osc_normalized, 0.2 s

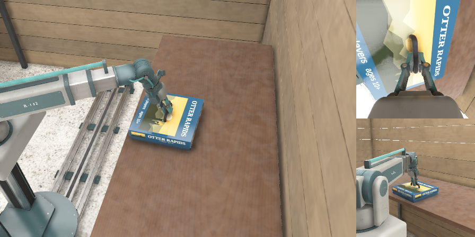R 649 290 86, 36 13 -93, 93 -9 35, 11. Camera 848 -715 1072, -11 69 -71, 99 16 1

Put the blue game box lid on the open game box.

[0.001, 0.001, -0.003, 0.002, 0.000, -0.014, 0.32]
